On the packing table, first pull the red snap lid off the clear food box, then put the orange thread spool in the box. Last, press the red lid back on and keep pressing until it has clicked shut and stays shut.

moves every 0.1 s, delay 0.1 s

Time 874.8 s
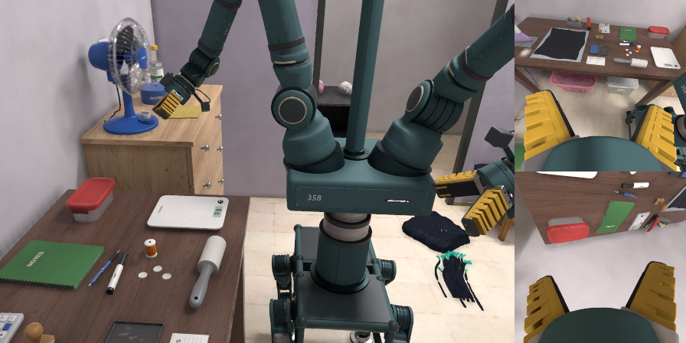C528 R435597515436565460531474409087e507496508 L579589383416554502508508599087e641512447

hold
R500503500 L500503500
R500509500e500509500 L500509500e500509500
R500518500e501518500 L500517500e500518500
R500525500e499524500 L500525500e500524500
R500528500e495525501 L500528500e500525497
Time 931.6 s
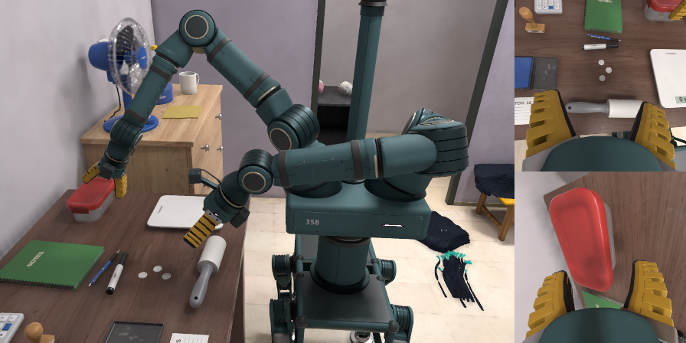C528 R392648508452588504587548493079e465545534 L472629429438577516525500597081e585578416

R516464499e529468484
R516467499
R513474499
R507487499
R502495499
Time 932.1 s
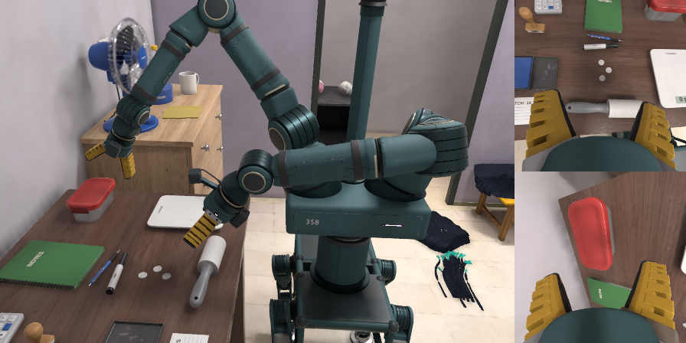C528 R399632507452588505587548493080e478531527 L472630429438577516525500597081e585578416

R500500500
hold
hold
hold
hold
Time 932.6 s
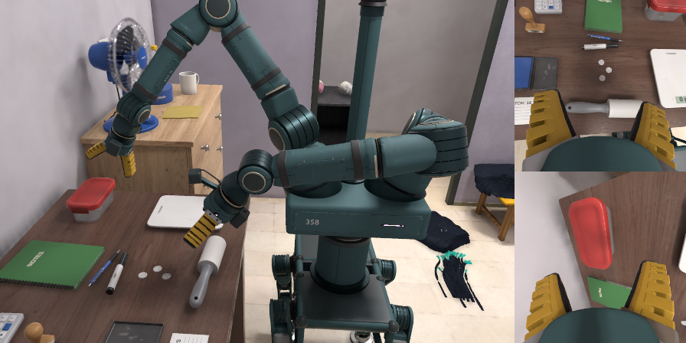C528 R399632507452588504587548493080e479530527 L472630429438577516525500597081e585578416

hold
hold
hold
hold
hold
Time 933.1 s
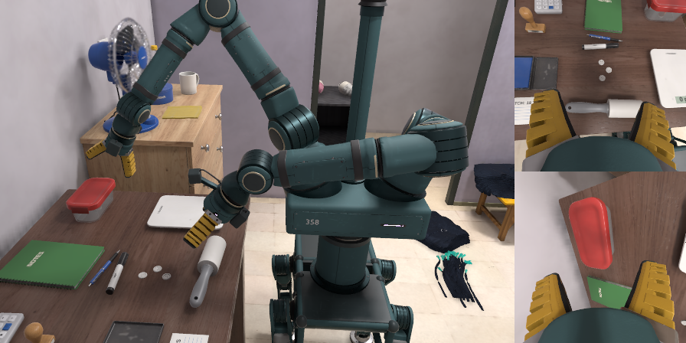C528 R399632507452588504587548493080e479530527 L472630429438577516525500597081e585578416

done
